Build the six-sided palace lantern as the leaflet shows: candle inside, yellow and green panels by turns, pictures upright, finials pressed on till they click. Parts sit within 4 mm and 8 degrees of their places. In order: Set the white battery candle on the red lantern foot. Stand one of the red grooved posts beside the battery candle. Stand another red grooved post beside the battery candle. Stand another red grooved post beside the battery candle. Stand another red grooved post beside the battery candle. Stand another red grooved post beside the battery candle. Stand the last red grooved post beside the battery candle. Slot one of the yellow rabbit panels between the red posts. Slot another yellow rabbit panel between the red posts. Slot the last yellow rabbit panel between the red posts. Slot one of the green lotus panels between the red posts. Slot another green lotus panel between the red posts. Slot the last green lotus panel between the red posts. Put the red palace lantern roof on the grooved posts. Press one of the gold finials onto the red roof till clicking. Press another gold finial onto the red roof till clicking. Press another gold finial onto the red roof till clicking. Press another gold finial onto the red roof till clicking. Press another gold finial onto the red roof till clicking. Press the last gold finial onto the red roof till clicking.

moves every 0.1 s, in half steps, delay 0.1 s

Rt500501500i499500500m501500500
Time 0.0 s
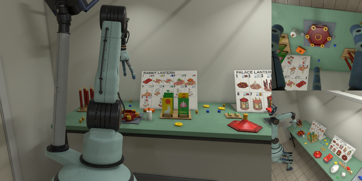C512 R479543555500600501420500560142t500418647i571541647m429541647e479474468

R504506501t500512500i490494500m510494500
R512514504
R525532510t500510499i491495499m509495499
R542554515t500507499i491495499m509495499
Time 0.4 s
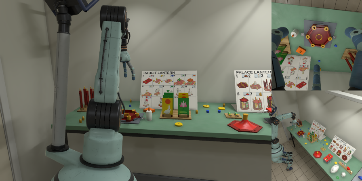C512 R481545555500600501420500560125t500429647i561535647m439535647e479474469

R554568519t500506500i490494500m510494500
R561578523t500505500i490494500m510494500
R565582523t500506500i489494500m511494500
R565582523t500507500i490494500m510494500
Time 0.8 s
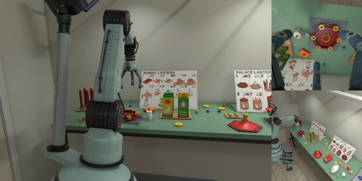C512 R495563560500600500420500560099t500438646i548528647m452528647e483478477

R564582522t500508500i490494500m510494500
R564580522t500509500i490494500m510494500
R561578523t500509500i496498500m504498500
R555570520t500509500i496498500m504498500
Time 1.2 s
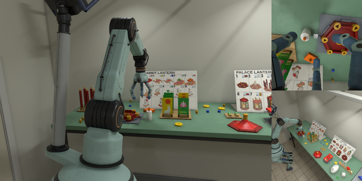C512 R507578565500600500420500560077t500448646i538522647m462522647e487483485

R545556517t500511500i497498500m503498500
R534542512500500500500t500504500i493496499m507496499
R519526508t500513497i479488494m521488494
R509512505t500505499i495497499m505497499
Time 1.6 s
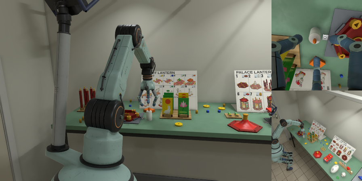C512 R516590568499600500420500560062t500458646i532518646m468518646e492490493

Rt500515497i488493496m512493496
R500502500t500497502i511506503m489506503
hold
R500500500
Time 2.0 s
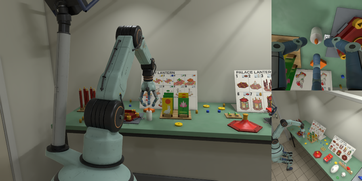C512 R517591568500600500420500560047t500466646i526515645m474515645e493491494

Rt500501501i501501501m499501501
R500504500t500504499i494497499m506497499
R502510501t500515496i481489494m519489494
R503514500t500507498i493496498m507496498
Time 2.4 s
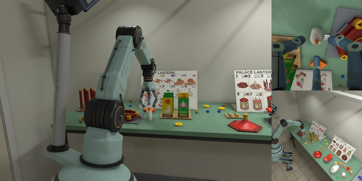C512 R517591568500600500420500560051t500465646i529516646m471517646e493491494

R501516498t500514496i485491494m515491494
R500524500t500494502i508505503m492505503
R500536500
R500542500t500491503
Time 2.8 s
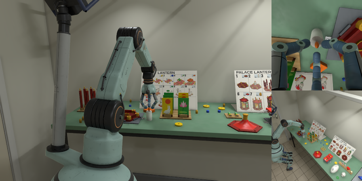C512 R517596568500600500420500560034t500473645i521512644m479512644e494492495

R500538500
R500530500
R500520500
R500512500i501500500m499500500
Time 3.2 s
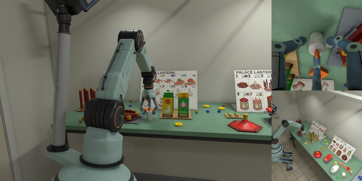C512 R517604568500600500420500560049t500467647i528516646m472516646e495495498

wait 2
Rt500501500i499500500m501500500
Rt500505500i496498500m504498500
Rt500505500
Rt500505500i496498500m504498500
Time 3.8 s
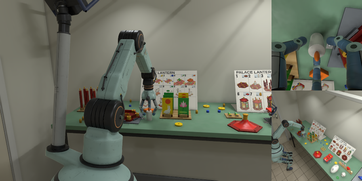C512 R517605568500600500420500560047t500468647i527516646m473516646e495496499

Rt500505500i496498500m504498500
Rt500505500i496498500m504498500
Rt500505500i496498500m504498500
Rt500505500i496498500m504498500
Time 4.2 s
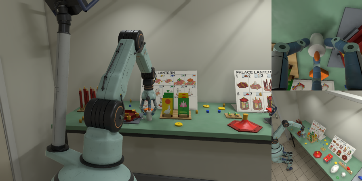C512 R517605568500600500420500560035t500475647i522513646m478513646e495496499

Rt500502499i499499499m501499499
Rt500507497i491494496m509494496
Rt500513494i483490492m516490492
Rt500516492i480488489m520488489
Ri481489490
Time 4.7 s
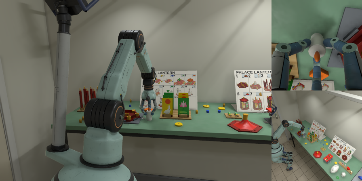C512 R517605568500600500420500560031t500478646i520512646m479512646e495496499

R500492500
R497480500t500515493m519489490
R486462504
R473440509
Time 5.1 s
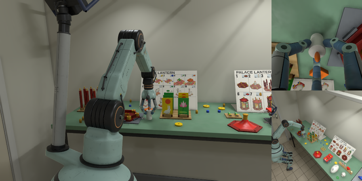C512 R517602568500600500420500560030t500478646i520512646m480512646e494494497

R451436517
R427442524
R413462530498500499500
R406482533
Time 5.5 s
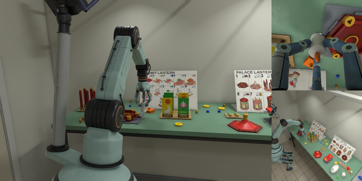C512 R506590572500600500420500560030t500478646i520512646m480512646e489491495

R407500531
R415516527
R434522522
R455522515
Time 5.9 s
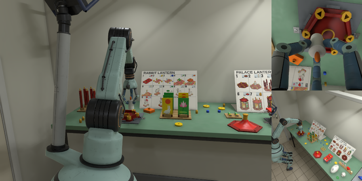C512 R487589579501600499420501560030t500478646i520512646m480512646e482493499

R474516507
R486508504
hold
R499502502
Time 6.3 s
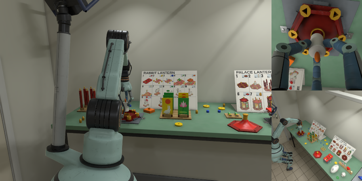C512 R480593581500600499420501560030t500478646i520512646m480512646e479495502

hold
hold
hold
R500502500
R500506500
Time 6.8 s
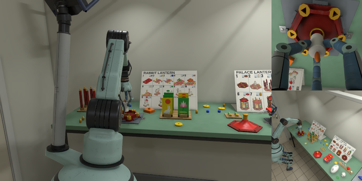C512 R480593581500600500420500560030t500478646i520512646m480512646e479495502

R500510500
R500510500
R500510500
R498510499
